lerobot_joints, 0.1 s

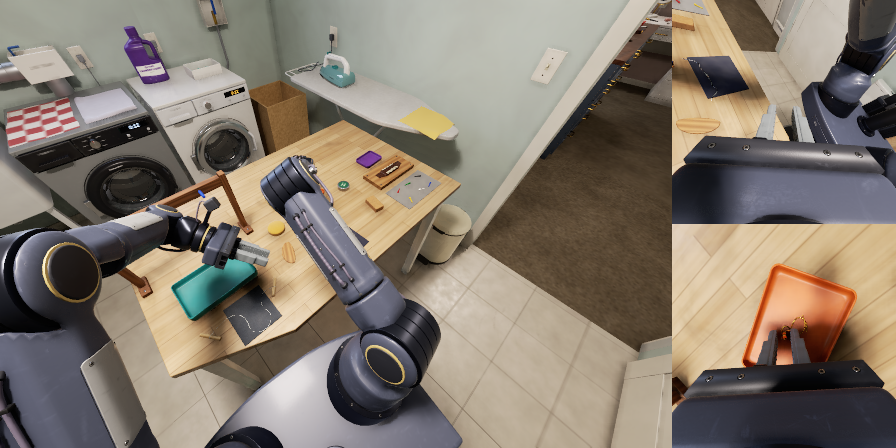R joints -13 69 -55 64 45 40 172, 678 -333 27, 34 -8 -94, -47 -88 -10, 18. L joints -33 51 -24 85 54 89 70, 392 -83 205, -57 -68 -47, -82 44 36, 22. Torso joints 508. Camera 36 -45 716, 51 -37 -78, -58 -82 0
{"right_j1.pos": -12.7, "right_j2.pos": 68.9, "right_j3.pos": -54.6, "right_j4.pos": 64.2, "right_j5.pos": 45.1, "right_j6.pos": 39.7, "right_j7.pos": 172.1, "right_grip.pos": 16, "left_j1.pos": -33.0, "left_j2.pos": 51.5, "left_j3.pos": -24.4, "left_j4.pos": 85.5, "left_j5.pos": 53.6, "left_j6.pos": 88.9, "left_j7.pos": 70.3, "left_grip.pos": 20, "t1.pos": 507.7}

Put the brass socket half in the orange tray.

{"right_j1.pos": -12.7, "right_j2.pos": 68.9, "right_j3.pos": -54.6, "right_j4.pos": 64.2, "right_j5.pos": 45.1, "right_j6.pos": 39.7, "right_j7.pos": 172.1, "right_grip.pos": 16, "left_j1.pos": -33.0, "left_j2.pos": 51.5, "left_j3.pos": -24.4, "left_j4.pos": 85.5, "left_j5.pos": 53.6, "left_j6.pos": 88.9, "left_j7.pos": 70.3, "left_grip.pos": 20, "t1.pos": 507.7}
